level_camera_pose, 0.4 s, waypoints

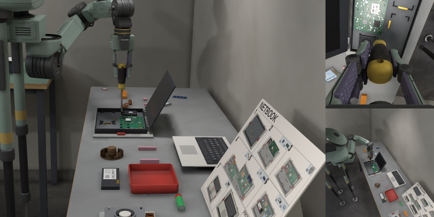R -141 402 1868, 0 100 0, -96 0 -27, 31. Base. Camera 592, 1 28 96, 100 -4 0
R465600717500600500404500473031 B500500500

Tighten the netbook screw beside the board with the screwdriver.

R465600716500600500458500409021
